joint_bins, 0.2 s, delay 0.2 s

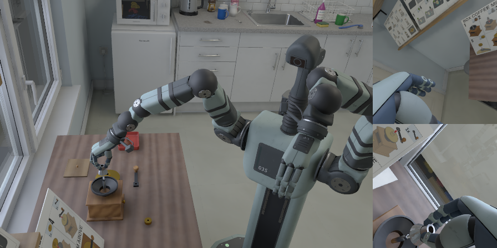R joints 147 3 -52 107 -21 -8 13, 451 -514 214, -1 -1 -100, 73 -68 0, 8, tips 12 28 104, 20 48 106, 5 50 105, -8 36 47. L joints 170 9 51 74 75 -48 -33, 452 110 505, 0 0 -100, -100 0 0, 81, tips 13 10 103, 18 -89 104, 3 -89 105, -11 -90 102. Torso joints 646. Base. Camera 1088 230 1023, -71 -45 -54, -57 82 7

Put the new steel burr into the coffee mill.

128 128 128 128 128 128 128 0 128 128 128 128 128 128 128 128 128 128 128 128 128 128 128 128 128 128 128 255 128 128 128 128 128 128 128 128 128 128 128 128 128 128 128 128
